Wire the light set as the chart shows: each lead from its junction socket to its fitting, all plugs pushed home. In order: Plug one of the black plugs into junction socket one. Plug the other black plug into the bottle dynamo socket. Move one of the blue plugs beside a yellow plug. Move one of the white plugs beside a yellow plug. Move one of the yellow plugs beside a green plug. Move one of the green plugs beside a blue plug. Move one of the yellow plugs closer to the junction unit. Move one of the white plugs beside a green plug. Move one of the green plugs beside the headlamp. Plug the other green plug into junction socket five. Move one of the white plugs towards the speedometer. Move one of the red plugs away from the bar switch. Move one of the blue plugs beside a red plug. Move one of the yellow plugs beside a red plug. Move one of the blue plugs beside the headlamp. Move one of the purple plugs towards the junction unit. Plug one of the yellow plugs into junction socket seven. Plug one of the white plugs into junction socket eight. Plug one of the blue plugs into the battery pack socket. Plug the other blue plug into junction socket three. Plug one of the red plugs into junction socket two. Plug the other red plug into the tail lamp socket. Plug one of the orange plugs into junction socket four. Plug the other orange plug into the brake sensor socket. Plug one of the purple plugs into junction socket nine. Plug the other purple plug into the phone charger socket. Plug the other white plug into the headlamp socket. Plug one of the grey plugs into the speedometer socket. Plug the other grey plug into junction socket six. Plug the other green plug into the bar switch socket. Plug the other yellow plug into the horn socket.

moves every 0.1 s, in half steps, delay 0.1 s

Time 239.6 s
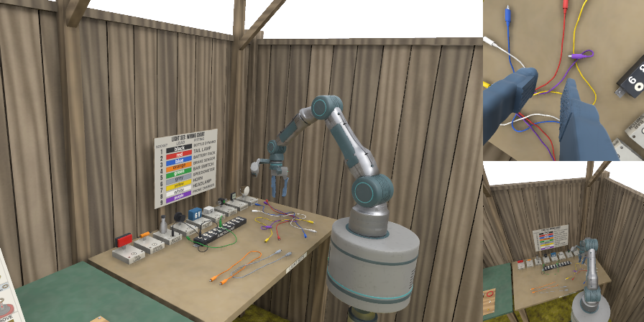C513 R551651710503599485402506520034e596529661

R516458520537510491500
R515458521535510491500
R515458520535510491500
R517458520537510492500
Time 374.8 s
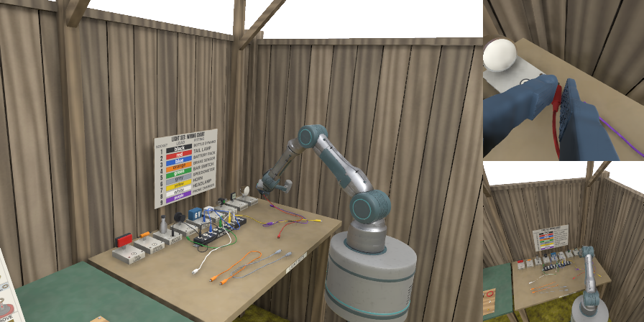C513 R542669777498558582596525485010e585563673

R479474440477524531500
R477476439476524531500
R476476439477522532500
R476474438478522531500
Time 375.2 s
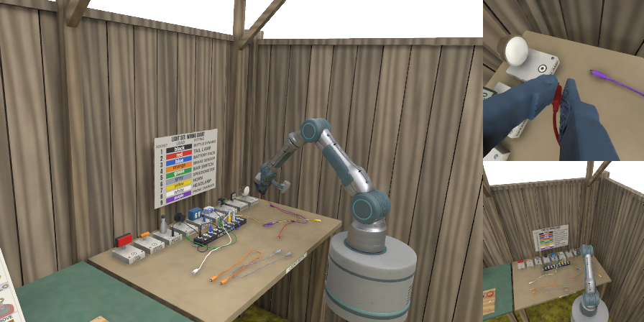C513 R537665764496570571584541464010e587555665

R477472438477524531500
R477474438475524531500
R476474440475522531500
R482470443475522531500
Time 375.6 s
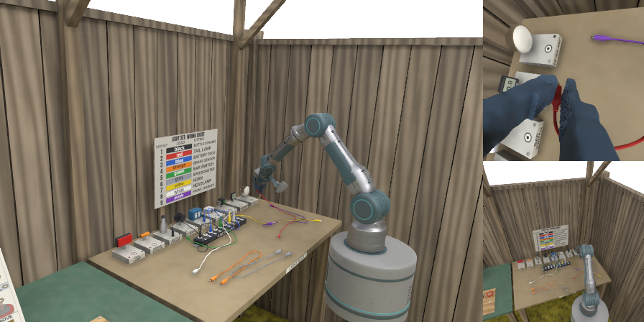C513 R532660752490579560565551444010e590549659

R487464446477524531500
R498456453476524531500
R506450460476522532500
R511442465477522532500
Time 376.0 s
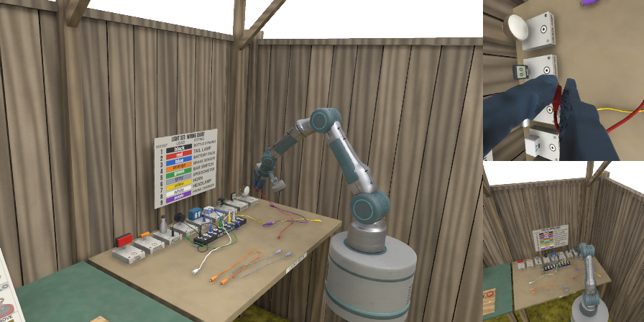C513 R528653741480585549541553426010e595542653

R512440467476522532500
R514440467476524531500
R513442466477524531500
R512440466476524532500
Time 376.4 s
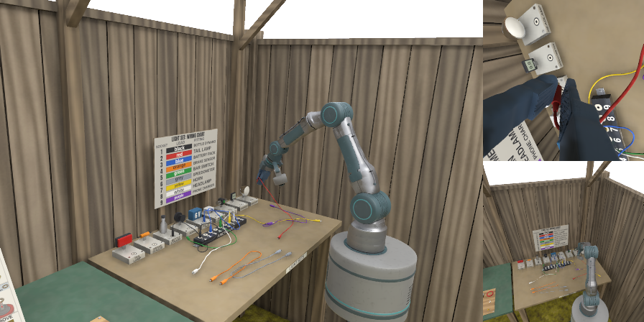C513 R531641734467586539516546413010e605535647

R513440466475522531500
R512438467476522532500
R511440467477522532500
R512438466478524531500
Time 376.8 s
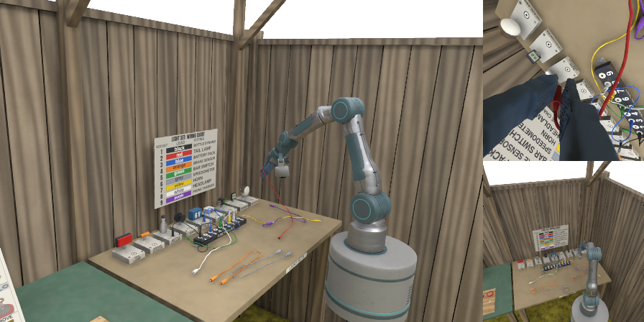C513 R533628727454583531492531405010e614529640

R513440467477522530500
R512440469478522529500
R511436470481520530500
R514404462490518528500
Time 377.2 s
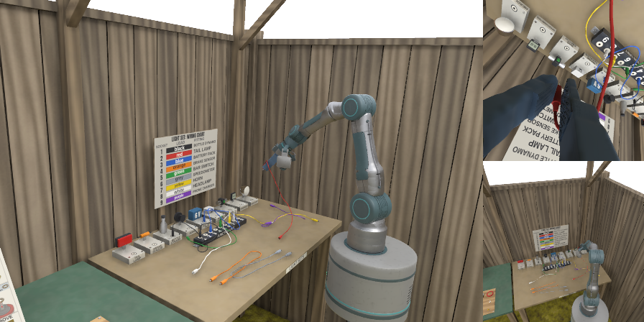C513 R535616721441576527471511405010e622525633

R520362453500516525500
R527322442507516523500
R528300438512516523500
R527290439513516523500
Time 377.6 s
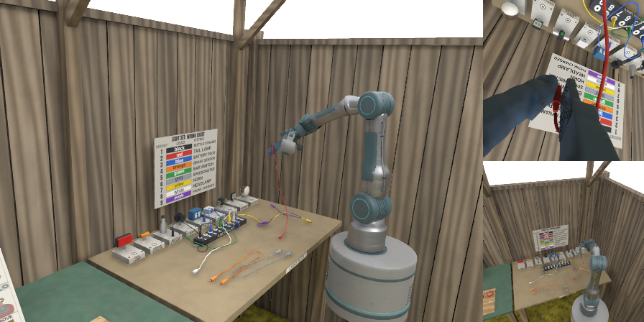C513 R539589712431564533458502409010e635522614

R526290440513516522500
R527288440515516524500
R530288439517516525500
R530288437515516524500
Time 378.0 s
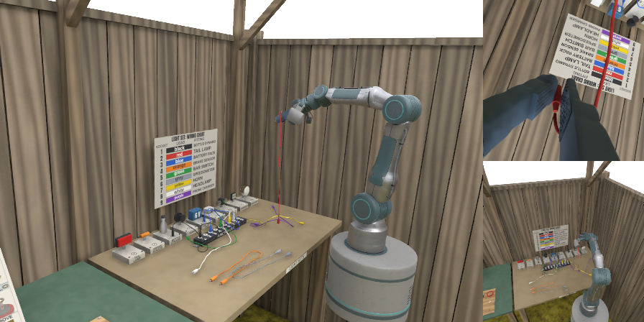C513 R545545699427548548447503416010e650523593

R530292440514514525500
R527316447512512521500
R521354457510510517500
R510416477507506512500
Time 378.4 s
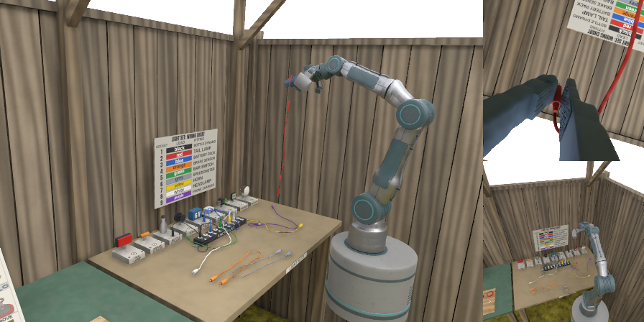C513 R552503686426532560437502422010e659526588

R502470493502502506500
hold
hold
hold
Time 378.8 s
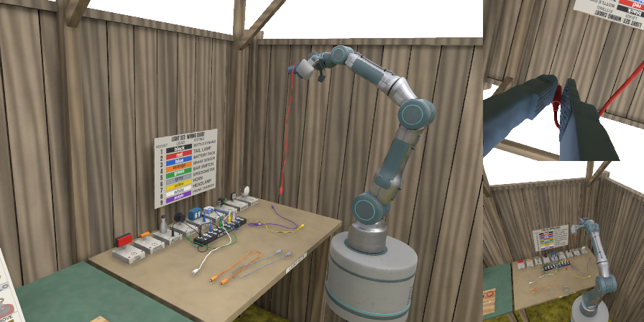C513 R553492683427526563435500424010e660526590

hold
R501502502
R501504502
hold
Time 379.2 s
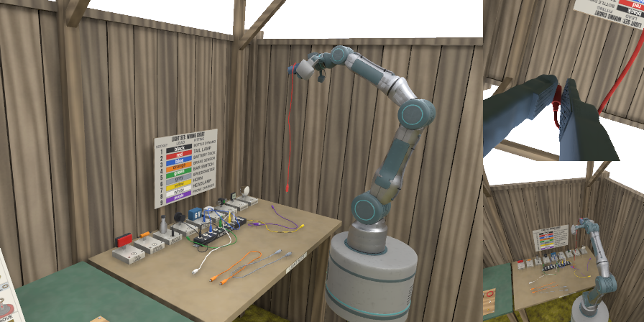C513 R553493683427526563435500424010e660526590

hold
hold
hold
hold
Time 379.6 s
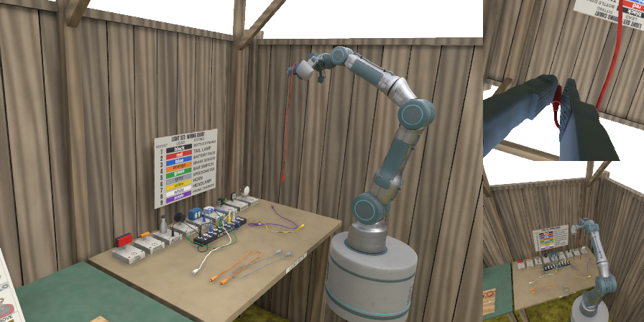C513 R553493684427526563435500424010e660526589

hold
hold
hold
hold
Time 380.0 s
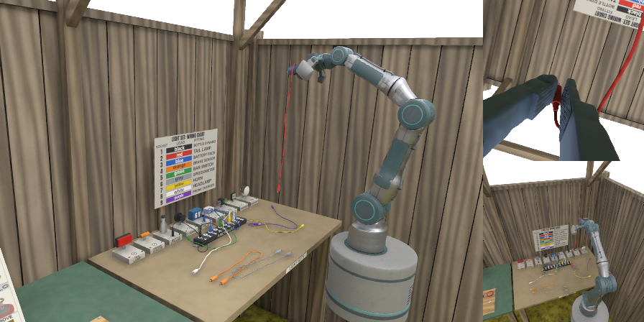C513 R553493684427526563435500424010e660526589

hold
hold
hold
hold
